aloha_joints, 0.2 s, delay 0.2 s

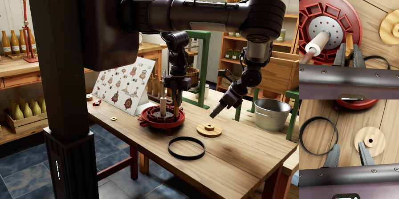R joints 93 77 -122 100 -57 29 8, 371 -312 131, -15 54 -83, 97 26 0, 39. L joints 97 -15 -120 86 -58 9 25, 365 -123 119, 0 -1 -100, 24 -97 1, 13. Torso joints 822. Base. Camera -487 -757 564, 67 64 -38, 69 -73 1
[1.697, -0.262, -2.099, 1.497, -1.012, 0.152, 0.439, 0.12, 1.630, 1.335, -2.123, 1.743, -1.000, 0.515, 0.145, 0.36, 0.822, 0.000, 0.000, 0.000]

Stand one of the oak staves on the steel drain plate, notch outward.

[1.696, -0.262, -2.100, 1.498, -1.011, 0.152, 0.440, 0.23, 1.630, 1.335, -2.123, 1.743, -1.000, 0.515, 0.145, 0.36, 0.822, 0.000, 0.000, 0.000]
